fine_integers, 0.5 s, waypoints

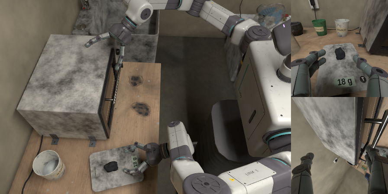R 675 -162 333, 63 47 -62, -75 17 -64, 126, tips 0 -75 146, 12 74 147, -12 74 147. L 556 186 90, 91 16 -37, 14 -99 -8, 68, tips 0 43 146, 12 -42 147, -12 -42 147. Camera 460 489 991, 4 -57 -82, -100 -6 0
67458,-16203,33300,-15971,15699,-1634,12610,0,-7494,14556,1152,7369,14672,-1151,7367,14672,55607,18580,8965,-24881,-1148,-16674,6812,0,4287,14576,1151,-4234,14666,-1151,-4234,14666

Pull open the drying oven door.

68803,-16397,30404,-15968,15700,-1634,12610,0,-7487,14560,1152,7360,14675,-1151,7360,14675,58515,19066,6959,-24636,-1576,-16476,6826,0,4320,14577,1151,-4232,14709,-1152,-4232,14708
